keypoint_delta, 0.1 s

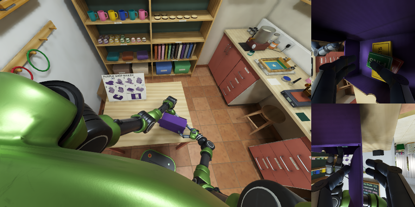R 212 895 251, -87 34 35, -35 5 -94, 35, tips 0 -38 145, 12 14 146, -12 12 145. L 189 936 350, 47 70 -54, -64 69 33, 32, tips 0 25 145, 12 -24 147, -12 -24 147. Base. Camera 1812, 0 86 50, 100 0 0

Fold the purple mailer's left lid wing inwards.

R514501500515499543483503457t500477499i500523501m500525501 L498509497482520508518481490t500528502i500500500m500500500 B500500500
